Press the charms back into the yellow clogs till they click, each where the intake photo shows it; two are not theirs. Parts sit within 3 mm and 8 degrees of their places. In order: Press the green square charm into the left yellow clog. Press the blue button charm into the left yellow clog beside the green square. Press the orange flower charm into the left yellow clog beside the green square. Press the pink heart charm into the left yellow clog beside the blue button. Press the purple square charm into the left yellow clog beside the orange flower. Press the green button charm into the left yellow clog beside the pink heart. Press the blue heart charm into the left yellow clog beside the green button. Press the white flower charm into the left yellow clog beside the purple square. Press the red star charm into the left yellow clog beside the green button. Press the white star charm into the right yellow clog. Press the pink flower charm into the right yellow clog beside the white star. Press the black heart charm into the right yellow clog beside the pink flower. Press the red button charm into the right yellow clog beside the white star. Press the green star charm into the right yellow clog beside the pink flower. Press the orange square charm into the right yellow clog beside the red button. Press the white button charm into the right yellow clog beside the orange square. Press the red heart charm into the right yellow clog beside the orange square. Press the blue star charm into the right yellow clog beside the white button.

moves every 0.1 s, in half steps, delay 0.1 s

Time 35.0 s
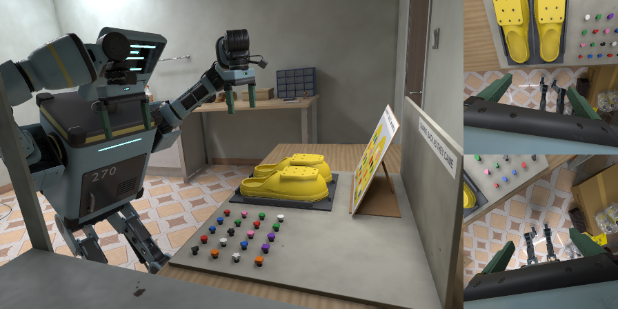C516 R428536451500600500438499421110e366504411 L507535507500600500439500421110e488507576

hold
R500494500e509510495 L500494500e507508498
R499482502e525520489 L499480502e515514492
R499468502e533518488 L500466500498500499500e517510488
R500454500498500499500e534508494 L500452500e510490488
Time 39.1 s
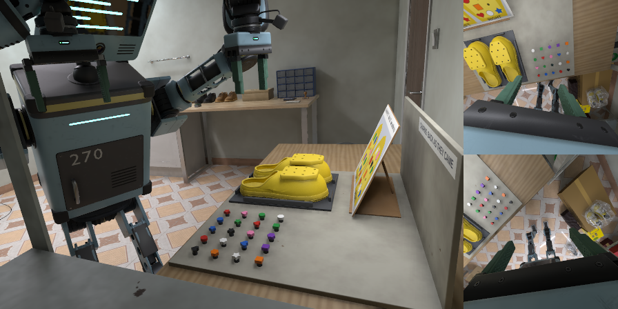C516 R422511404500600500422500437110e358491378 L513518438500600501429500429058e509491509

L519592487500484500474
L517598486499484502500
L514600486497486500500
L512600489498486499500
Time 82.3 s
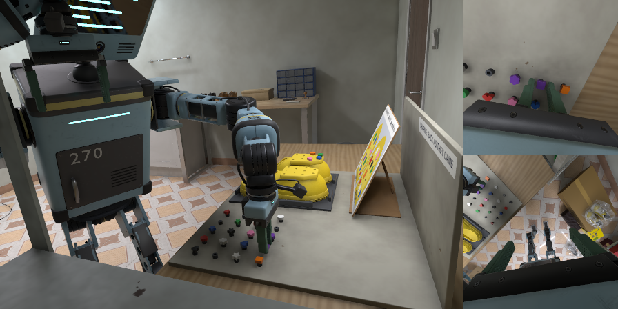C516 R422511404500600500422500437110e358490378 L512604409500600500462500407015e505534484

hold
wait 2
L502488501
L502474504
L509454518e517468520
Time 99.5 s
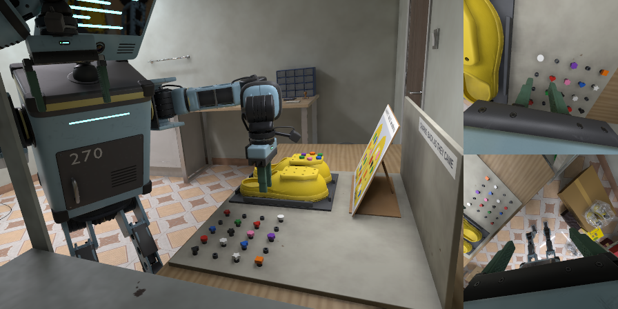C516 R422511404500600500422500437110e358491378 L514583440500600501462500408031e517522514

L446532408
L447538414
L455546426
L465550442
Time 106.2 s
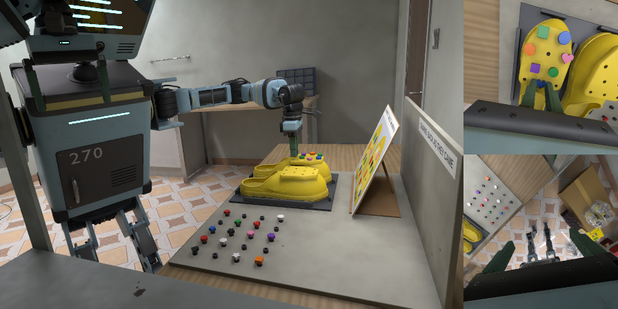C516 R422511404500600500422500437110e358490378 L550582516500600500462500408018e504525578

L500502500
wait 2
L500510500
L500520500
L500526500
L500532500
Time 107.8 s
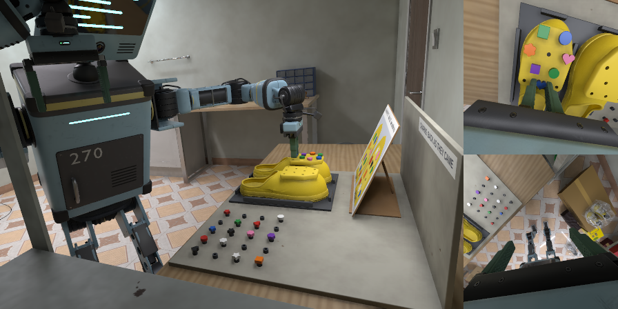C516 R423511404500600500422500437110e358491378 L550583516500600500462500408018e504525578

L500496500500500500500
L502488501
L498478496
L484476476
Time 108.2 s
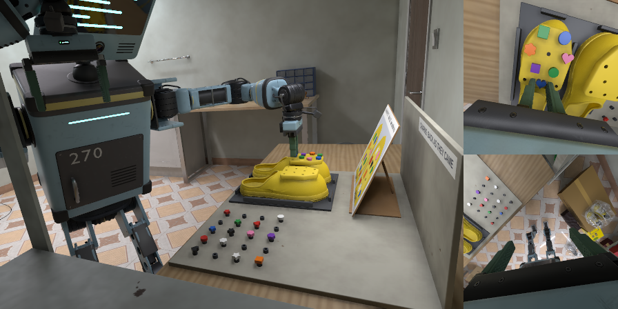C516 R422511404500600500422500437110e358490378 L550580516500600500462500408022e504525578

L467478452500500500510
L454484430
L445492416
L441500412
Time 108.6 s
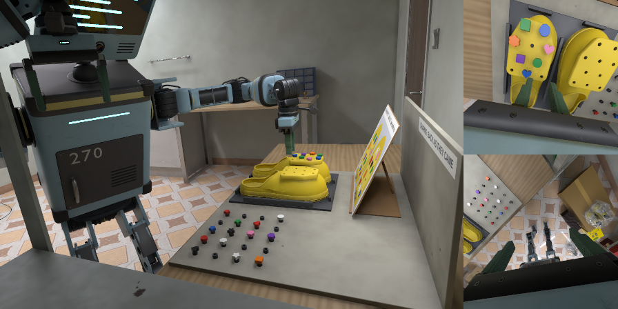C516 R422511404500600500422500437110e358490378 L544576507500600500462500408032e506524574

L441504412
L441504412e529492441
L440506409499500502500e528490432
L442506410e525498430
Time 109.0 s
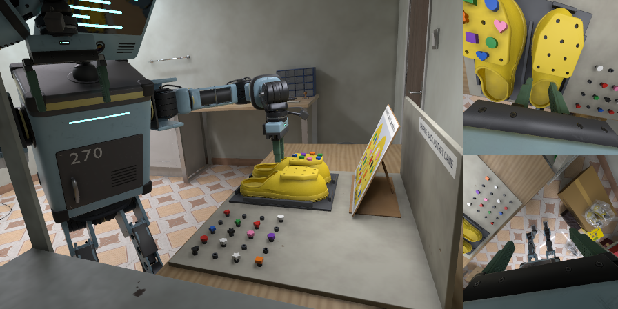C516 R422511404500600500422500437110e358491378 L530577485500600501462501408032e514523558

L441510412e523502423
L441512412
L442514413
L442512413
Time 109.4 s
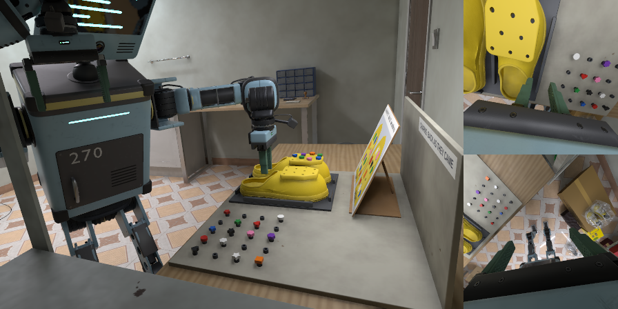C516 R422511404500600500422500437110e358490378 L519579469500600501462501408032e517524545

L442516413
L441518412499498502500e500504406
L441520412e494502407
L442522413
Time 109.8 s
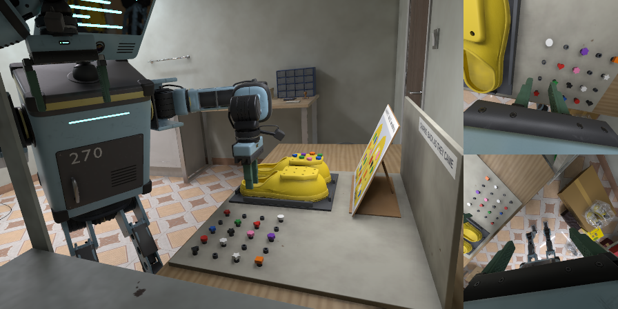C516 R422511404500600500422500437110e358490378 L506582450500600501462501407032e519525525

L444526414
L445532416
L447538420
L456544435
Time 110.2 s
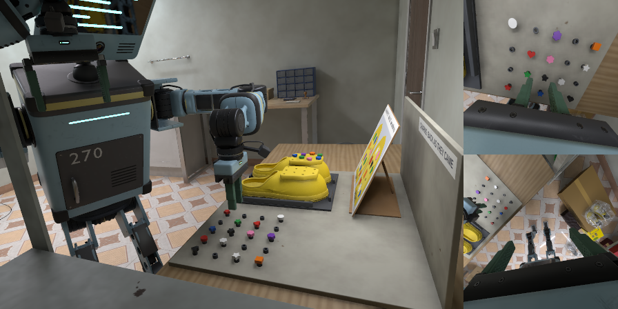C516 R422511404500600500422500437110e358490378 L493589429500600501463500407032e513529500

L466546451
L479540469
L492530485
hold
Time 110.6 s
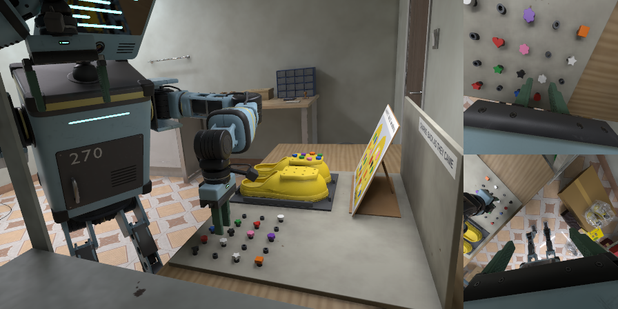C516 R422511404500600500422500437110e358490378 L487598419500600501463501407032e509533492

L500504500
hold
hold
hold
L499512502
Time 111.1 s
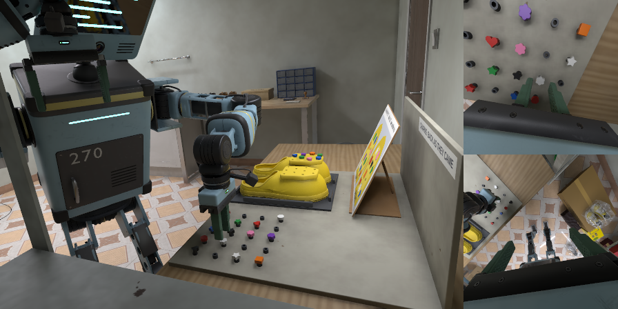C516 R422511404500600500422500437110e358490378 L487599419500600500463500407032e509534492

L497522503
L499524502
L500516500
L500510500
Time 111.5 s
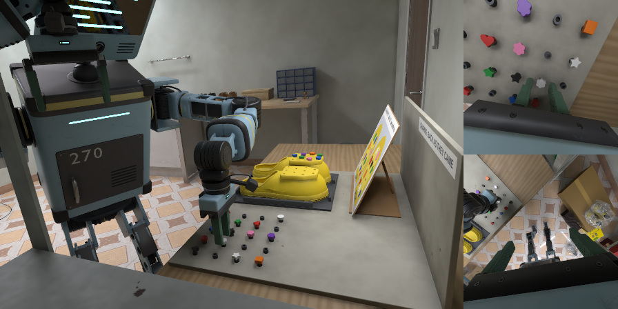C516 R422511404500600500422500437110e358490378 L486603419500600500463500407032e509535492

L500506500
hold
hold
L500500500500500500468
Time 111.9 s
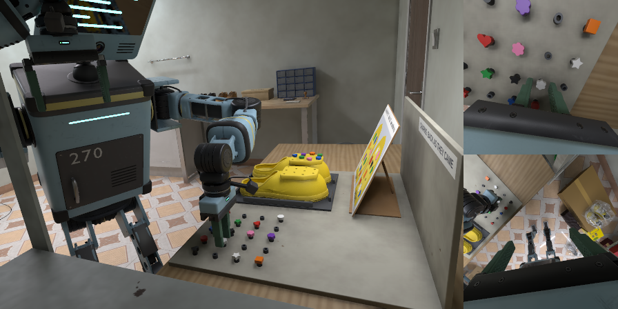C516 R422511404500600500422500437110e358490378 L486604419500600500462500407032e509536492

hold
hold
hold
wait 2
L500490500
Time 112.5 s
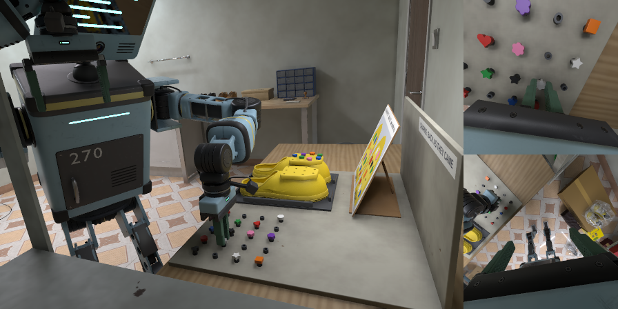C516 R422511404500600500422500437110e358490378 L486604419500600500462500407017e509536492

L502476504
L510458513
L520446529e518466531
L533442551
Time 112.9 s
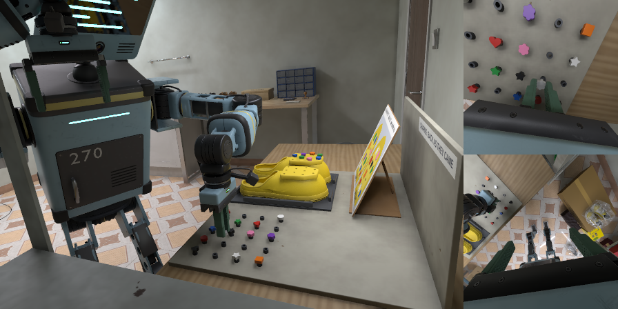C516 R422511404500600500422500437110e358490378 L488596422500600500462500407017e511532495

L545446568
L551456579
L554462582
L554468582
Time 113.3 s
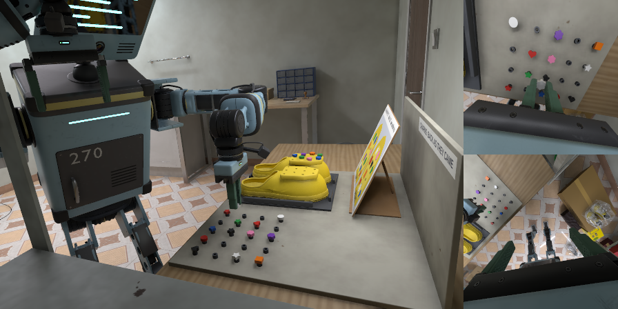C516 R422511404500600500422500437110e358490378 L497587436500600500463500407017e516527508

L555470584
L555474584
L556478586e501486592
L556480586e496486590
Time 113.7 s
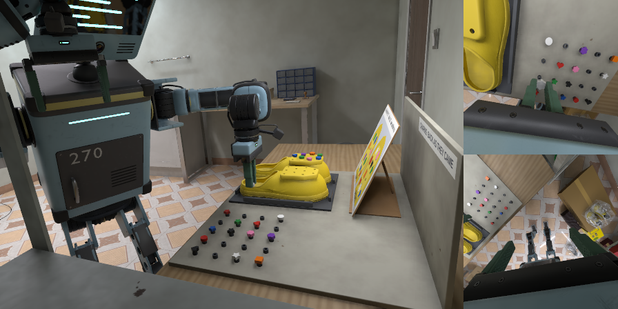C516 R422511404500600500422500437110e358491378 L510580457500600500462500407017e519524533

L556480586501500498500
L556482586
L556486589
L556486589
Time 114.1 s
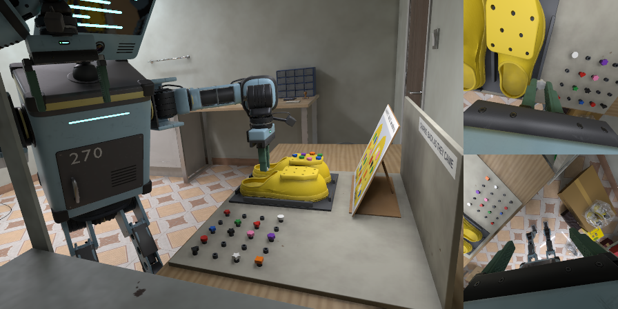C516 R422511404500600500422500437110e358490378 L522576476500600500462500407017e516523552

L558488587
L556488586
L558490587
L556492589501502498500
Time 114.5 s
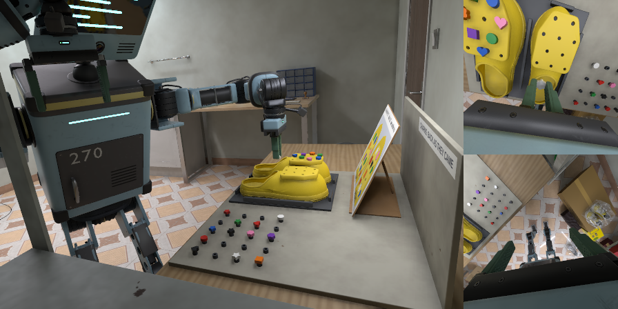C516 R422511404500600500422500437110e358490378 L533574492500600500462500407017e512524564

L556494589
L558496587
L556498586
L548502577
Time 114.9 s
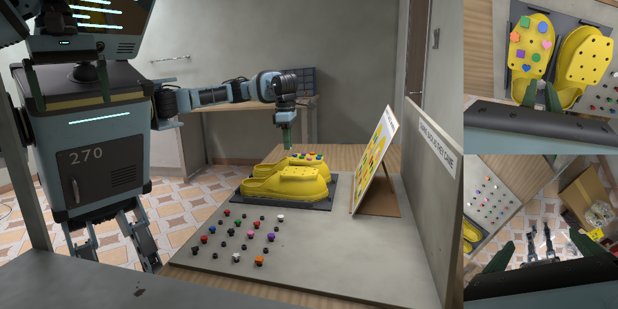C516 R422511404500600500422500437110e358490378 L545572511500600500461500408017e505524575

L541508563
L530510543
L518512525
L507508511
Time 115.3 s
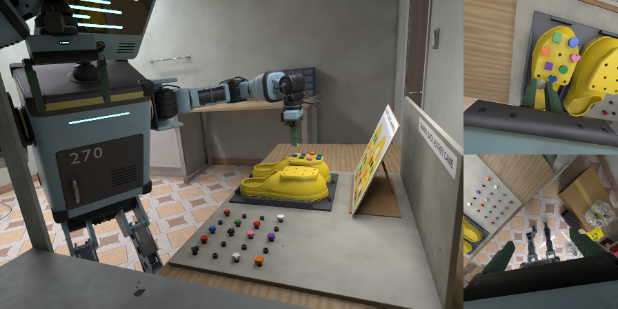C516 R422511404500600500422500437110e358490378 L552574523500600500462500408017e502524581

hold
hold
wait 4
L500512497
L501526496
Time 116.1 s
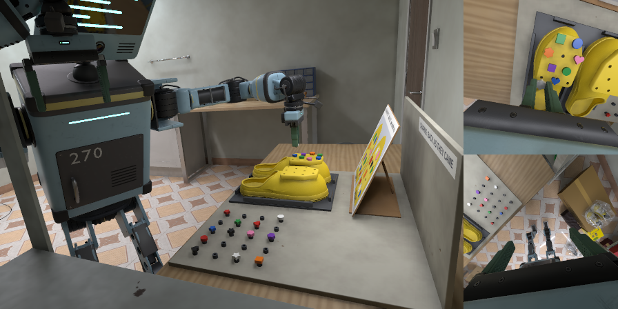C516 R422511404500600500422500437110e358490378 L553575524500600500462500408017e501524581

L501530498
L500524500
L500516500
L500512500
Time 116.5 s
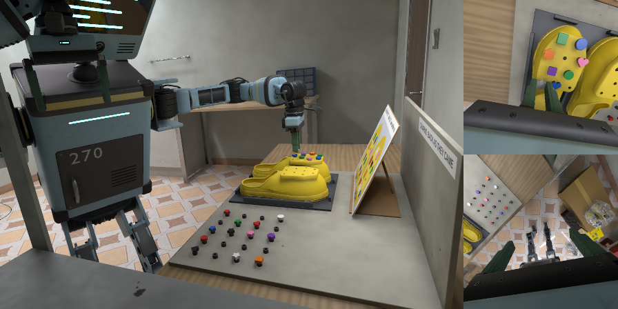C516 R422511404500600500422500437110e358490378 L553581524500600500462500408017e502524581

L500510500
L500508500
hold
L500506500
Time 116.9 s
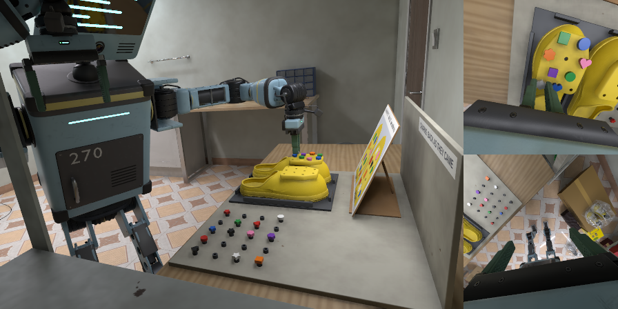C516 R422511404500600500422500437110e358490378 L553582524500600500462500408017e502524581

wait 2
L500514500
L500522500
L500530500
L500536500
L500536500
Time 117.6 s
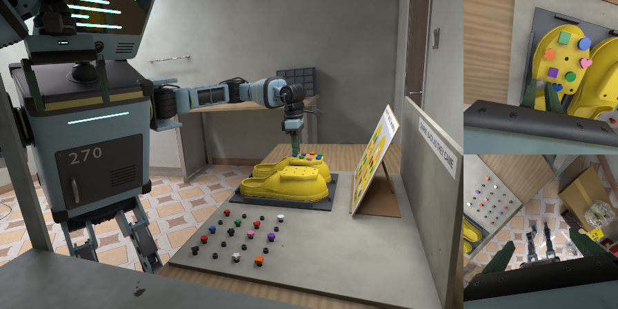C516 R422511404500600500422500437110e358490378 L553582524501600500462500408017e501524581

hold
hold
L500516500
L500502500
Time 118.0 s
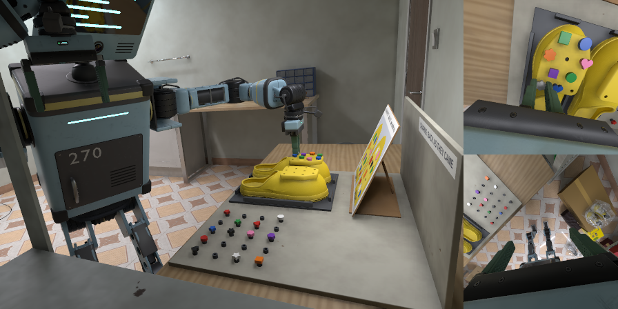C516 R422511404500600500422500437110e358491378 L553583524501600500462500408017e501524581

L500498500
L501496498500500500510
L500498500500500500504
L500496500
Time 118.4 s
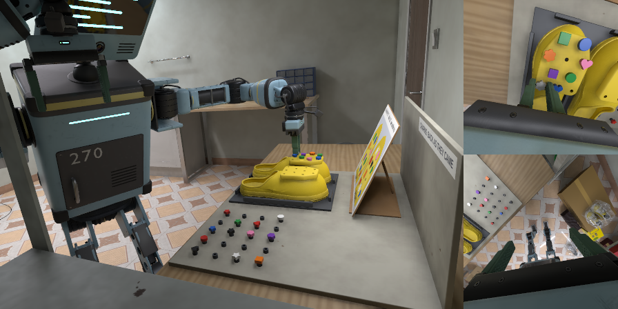C516 R422511404500600500422500437110e358490378 L553582524500600500462500408027e502524581

L500488500
L495476496
L477472478
L455474454500500500511
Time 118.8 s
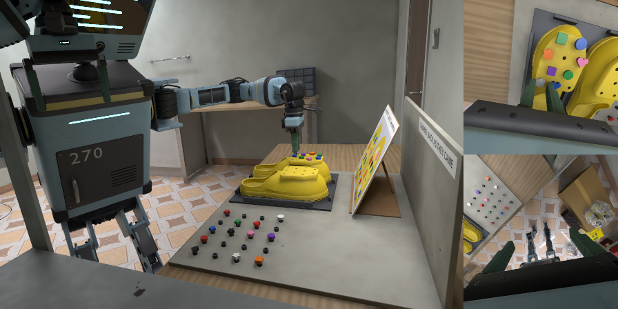C516 R422511404500600500422500437110e358490378 L552579523500600500462500408021e501524581

L436478436
L427482429
L422488425
L421494424
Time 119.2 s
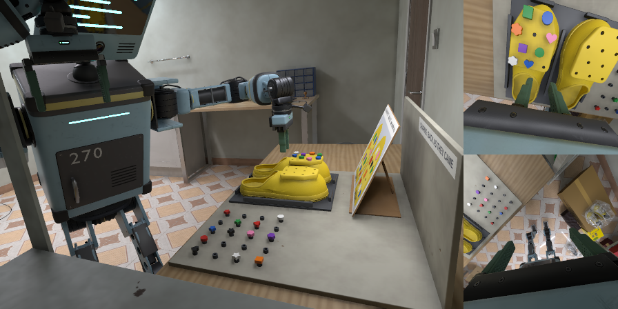C516 R422511404500600500422500437110e358490378 L536574507501600500462500408032e504524577

L421498424
L422500422
L422504422e532500443
L421508424499500502500
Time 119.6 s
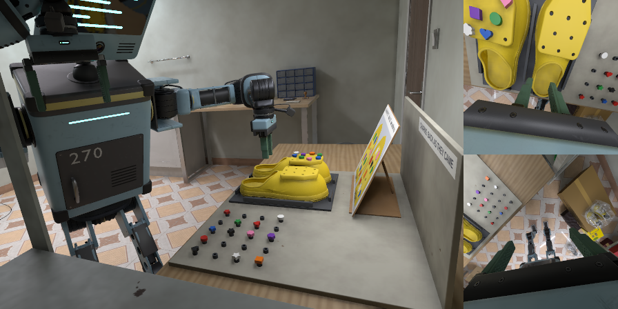C516 R422511404500600500422500437110e358490378 L519574490501600501462501408032e511525566

L422512425
L422518425
L424526426500498503500
L425534427e520510413
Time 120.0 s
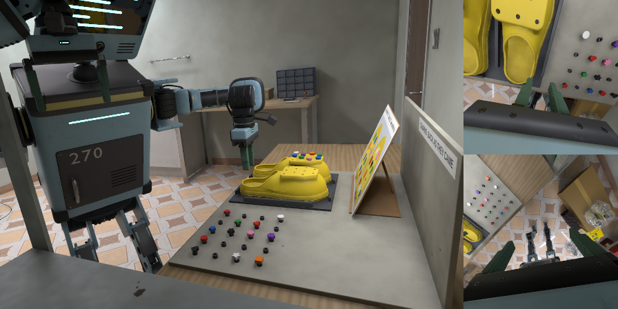C516 R422511404500600500422500437110e358490378 L505577476501600500462501408032e515526554

L430548431499500502500
L437558438
L452570455
L469568472
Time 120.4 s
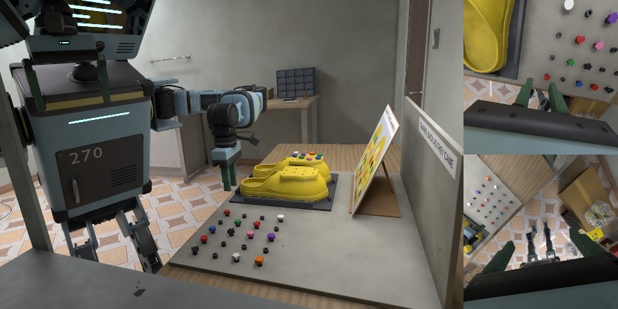C516 R422511404500600500422500437110e358490378 L491588462500600501462501407032e518530535

L486554486
L495536496
L500518500
hold
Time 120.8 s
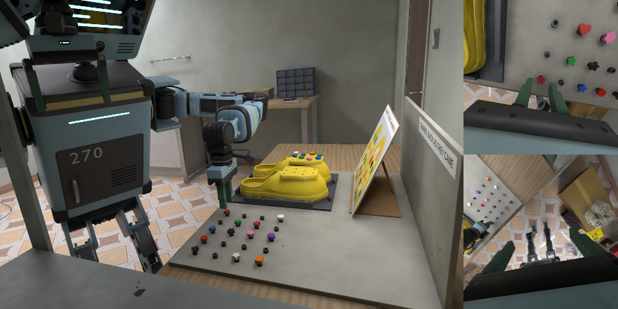C516 R422511404500600500422500437110e358490378 L488599459500600501462500407032e518536529

hold
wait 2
L498510499
L498520499
L500522500
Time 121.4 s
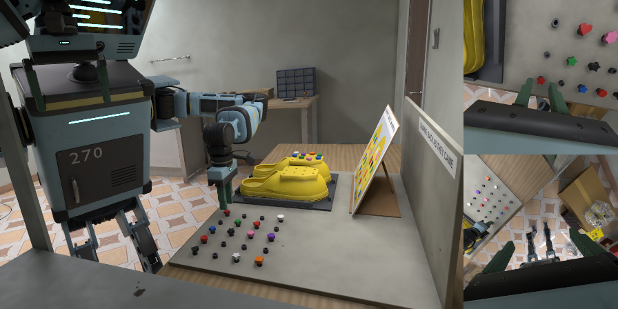C516 R422511404500600500422500437110e358490378 L488599459500600500462500407032e518536529

L500518500
L500512500
L500506500
hold
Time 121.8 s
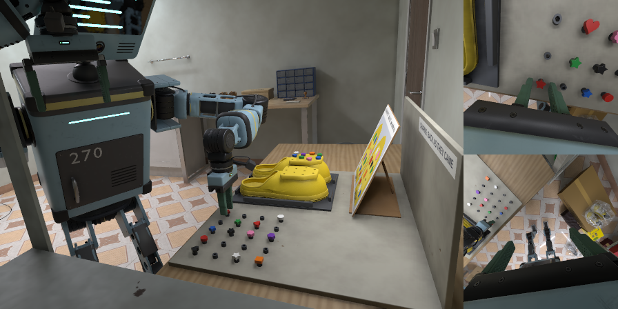C516 R422511404500600500422500437110e358490378 L488603459500600500462500407032e518538529

hold
L500500500500500500468
hold
hold
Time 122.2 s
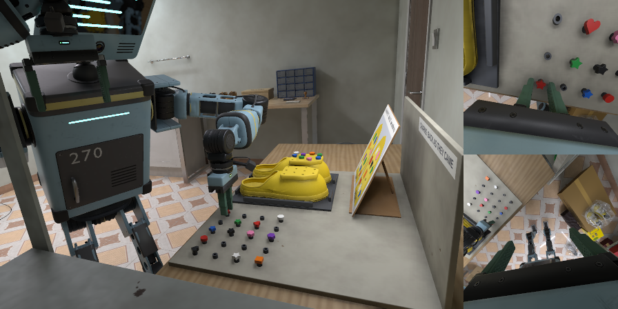C516 R422511404500600500422500437110e358490378 L488604459500600500462500407019e518538529

hold
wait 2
L500488500
L502472501
L506450505e504472508
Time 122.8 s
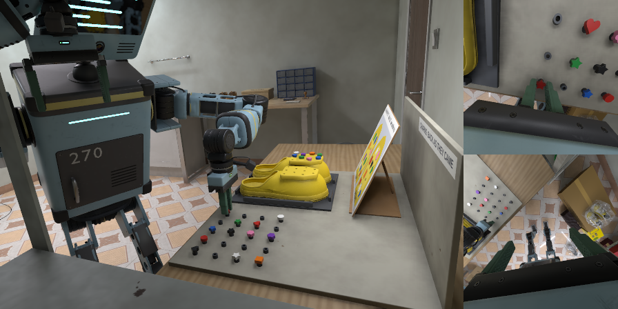C516 R422511404500600500422500437110e358490378 L488602459500600500462500407019e518537529

L514432512e504462517
L528418523
L545416537
L560428550
